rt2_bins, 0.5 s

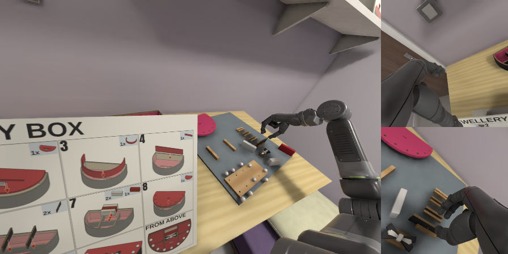R 336 -675 85, 8 0 -100, 100 -3 8, 20, tips 15 30 125, 24 64 126, 6 64 125, -10 40 66, -21 39 60. L 510 83 406, 0 0 -100, -100 0 0, 96, tips 15 12 123, 23 -106 124, 6 -106 125, -10 -40 67, -21 -39 60. Base. Head -38 22. Camera 228 -60 389, 57 -57 -59, -59 -78 19

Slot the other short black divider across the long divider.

0 128 128 126 128 128 127 203 128 128 128 128 128 128 128 128 128 128 128 128 128 128 128 128 128 128 128 128 128 0 128 128 128 128 128 128 128 128 128 128 128 128 128 128 128 128 128 128 128 128
